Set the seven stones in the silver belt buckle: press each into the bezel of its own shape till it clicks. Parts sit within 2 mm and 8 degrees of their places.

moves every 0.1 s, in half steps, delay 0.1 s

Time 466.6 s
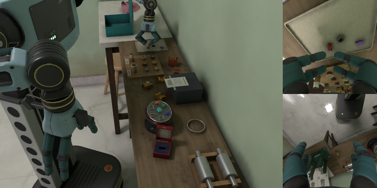C541 R459616338500600500533500595112t519434631i519566631m481566631r481434631e385557321 L506674557494597477597500477016t519516609i519484609m481484609r481516609e446577565

hold
hold
L498512499
L498522499
L498530499
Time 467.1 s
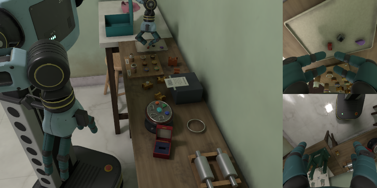C541 R459616338500600500533500595112t519434631i519566631m481566631r481434631e385557321 L505675556494597477597500477016t519516609i519484609m481484609r481516609e446577565

L498528499
L498520499
hold
hold
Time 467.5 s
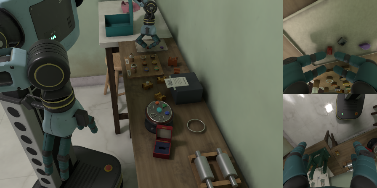C541 R460616338500600500533500595112t519434631i519566631m481566631r481434631e385557321 L506679556494597477597500477016t519516609i519484609m481484609r481516609e449578565

Lt500495500i500505500m500505500r500495500
hold
Lt500495500i500505500m500505500r500495500
Lt500495500i500505500m500505500r500495500
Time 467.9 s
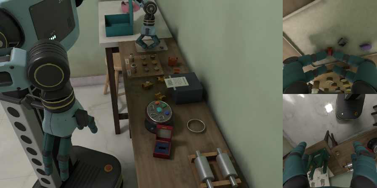C541 R459616338500600500533500595112t519434631i519566631m481566631r481434631e385557321 L505680556494597477597500477010t519513609i519487609m481487609r481513609e450578565

Lt500495500i500505500m500505500r500495500
Lt500495500i500505500m500505500r500495500
Lt500500499i500501500m500505500r500495500
Lt500498498i500503497m500502498r500498498
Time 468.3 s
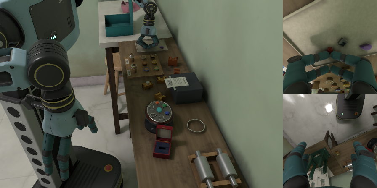C541 R460616338500600500533500595112t519434631i519566631m481566631r481434631e385557321 L506680556494597477597500477001t519509610i519491610m481492609r481508609e450578565

Lt500496496i500506495m500504496r500496496
Lt500494496i500508493m500506494r500494494
hold
Li500509494
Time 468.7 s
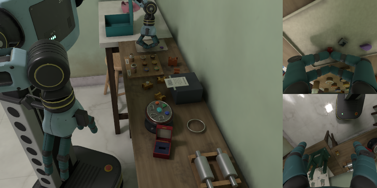C541 R460616338500600500533500595112t519434631i519566631m481566631r481434631e385557321 L505680556494597477597500477001t519509609i519491610m481494607r481506607e450578565

Li500509493
L498494499
L497484501
L495466496500504500500
L494444487500516500500e465496503
L493420470500534500500e463492505
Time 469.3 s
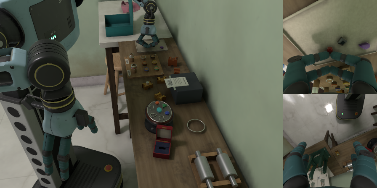C541 R460616338500600500533500595112t519434631i519566631m481566631r481434631e385557321 L505678556494597477597500476001t519509609i519491610m481494607r481506607e448577565

L495398450498556499500e465492503
L499396424500574500500e487492502
L508410397500586500500e517496499
L519438371499594502500e556502495
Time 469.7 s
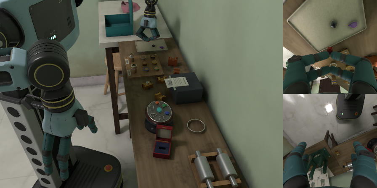C541 R459616338500600500533500595112t519434631i519566631m481566631r481434631e385557321 L505664550489597479589500454001t519509609i519491610m481494607r481506607e443576566

L527466351499596502500
L534486338499596502500
L536496333497596501500
L534498330497596501500
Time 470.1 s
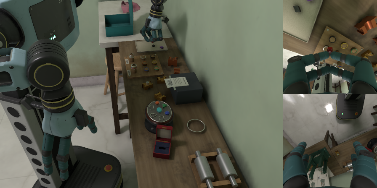C541 R459616338500600500533500595112t519434631i519566631m481566631r481434631e385557321 L509656529480597488554501416001t519509609i519491610m481494607r481506607e454576564

L530498331498596499500
L522498330498594499500e640510417
L511498329498594499500e636510399
L501498330498594499500e628504384
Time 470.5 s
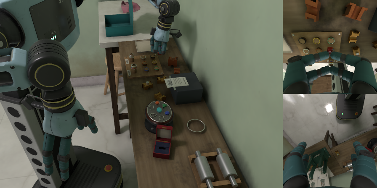C541 R460616338500600500533500595112t519434631i519566631m481566631r481434631e385557321 L514656502475597500504501400001t519509609i519491610m481494607r481506607e477579555

L491500329498594499500e614508375
L482498328498594499500e602510363
L474498329498594499500e588510352
L470498328498596499500
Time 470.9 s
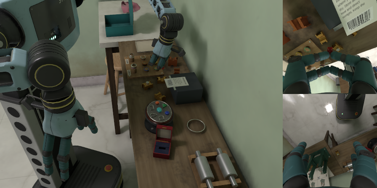C541 R460616337500600500533500595112t519434631i519566631m481566631r481434631e385557321 L514656475478597512454501411001t519509609i519491610m481494607r481506607e497580535

L467500329498596499500
L466500333498592499500
L468500340497588501500
L471504362497578501500
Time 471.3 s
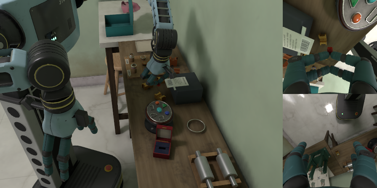C541 R460616337500600500533500595112t519434631i519566631m481566631r481434631e385558321 L510656448487597522415500447001t519509609i519491610m481494607r481506607e507582509

L480512395498562499500
L488522433496542499500
L494530467496524499500
L497528489
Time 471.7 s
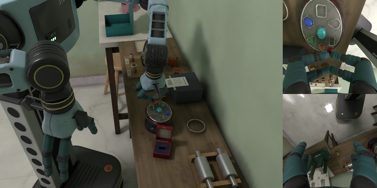C541 R459616337500600500533500595112t519434631i519566631m481566631r481434631e385558321 L506658429495597525402500482001t519509609i519491610m481494607r481506607e508583489

L500520500
hold
hold
hold
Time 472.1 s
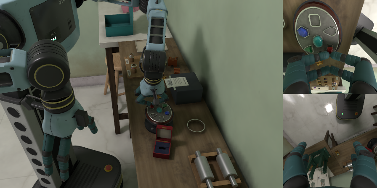C541 R460616337500600500533500595112t519434631i519566631m481566631r481434631e385558321 L506662427497597524401500487001t519509609i519491610m481494607r481506607e507585487

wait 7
L499498504
hold
hold
L499500504
hold
hold
hold
L499500502
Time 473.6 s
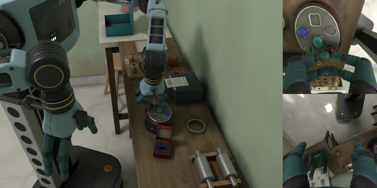C541 R460616337500600500533500595112t519434631i519566631m481566631r481434631e385558321 L506662427497597524401500487001t519509609i519491610m481494607r481506607e507585487

L499502502
L499506502
L499508502
L499508504500502500500
L499508504t500495497i500510492
